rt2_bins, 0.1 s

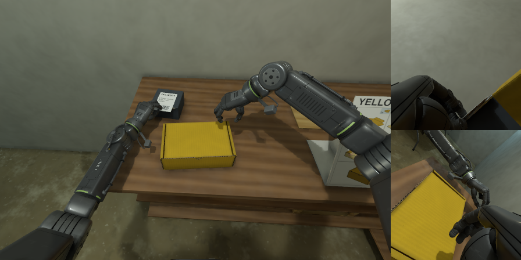R 546 -111 970, 9 -3 -100, 12 99 -2, 36, tips 13 15 104, 20 63 105, 5 63 105, -8 34 56, -18 33 50. L 667 146 900, 74 -38 -55, -49 26 -83, 0, tips 12 -34 104, 19 -45 104, 4 -46 106, -8 -33 49, -18 -33 44. Base. Head 0 50. Camera 130 0 1419, 64 0 -77, 0 -100 0

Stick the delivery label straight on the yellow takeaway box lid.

0 128 128 128 128 128 128 143 128 128 128 128 128 128 128 128 128 128 128 128 128 128 128 127 129 133 128 128 128 254 128 128 128 128 128 128 128 128 128 128 128 128 128 128 128 128 128 128 128 128
